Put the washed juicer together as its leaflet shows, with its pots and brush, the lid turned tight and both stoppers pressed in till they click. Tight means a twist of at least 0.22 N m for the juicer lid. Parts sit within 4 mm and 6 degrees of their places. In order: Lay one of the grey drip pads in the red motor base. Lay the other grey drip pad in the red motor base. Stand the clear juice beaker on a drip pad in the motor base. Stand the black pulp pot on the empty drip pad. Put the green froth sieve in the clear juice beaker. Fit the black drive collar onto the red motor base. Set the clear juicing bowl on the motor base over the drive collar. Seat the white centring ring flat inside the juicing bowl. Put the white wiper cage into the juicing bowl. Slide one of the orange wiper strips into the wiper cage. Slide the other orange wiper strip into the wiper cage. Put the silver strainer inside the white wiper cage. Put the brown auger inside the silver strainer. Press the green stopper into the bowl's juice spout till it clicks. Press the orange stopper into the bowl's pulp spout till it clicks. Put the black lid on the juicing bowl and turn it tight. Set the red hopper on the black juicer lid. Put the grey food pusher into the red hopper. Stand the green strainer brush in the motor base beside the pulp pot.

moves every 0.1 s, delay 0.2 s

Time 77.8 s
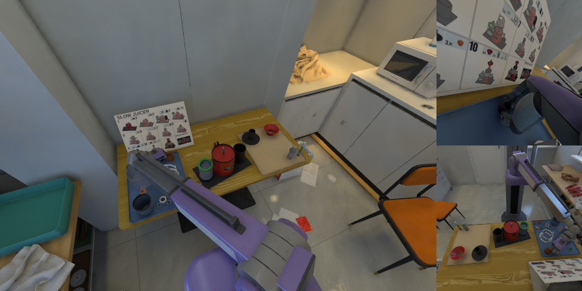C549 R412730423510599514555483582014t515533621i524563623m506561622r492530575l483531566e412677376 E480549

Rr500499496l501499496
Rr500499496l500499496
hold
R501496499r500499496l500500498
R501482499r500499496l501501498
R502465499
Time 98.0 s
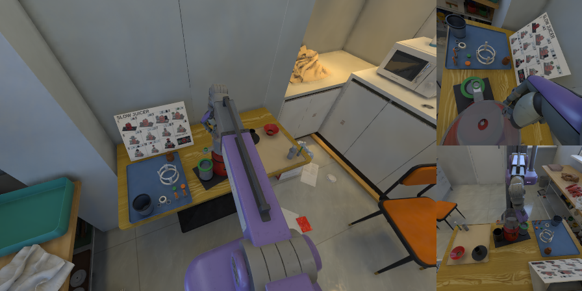C549 R497663417537591484415540535000t515542621i522556621m506554622r492528565l483531556e508608394 E480549

R500504496499498499500
R499510496498498499500
R500516498
R500520499
R501519499
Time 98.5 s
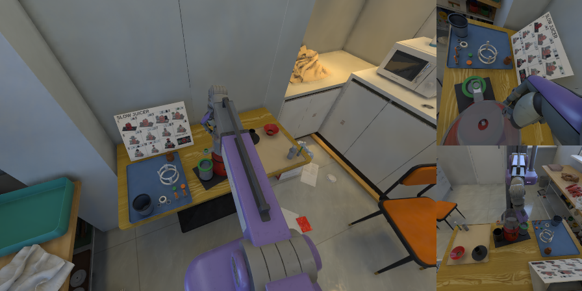C549 R496666416538591484415542533000t515542621i522556621m506554622r492528565l483531556e508611394 E480549

R500514499
R501509499
R501505500
hold
hold
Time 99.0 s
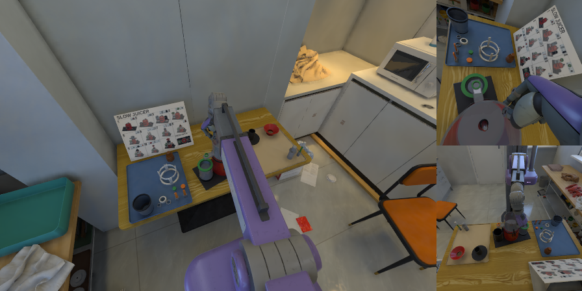C549 R497674416538591483415542533000t515542621i522556621m506554622r492528565l483531556e508617394 E480549

R500498499
hold
hold
hold
R501498499500498500500
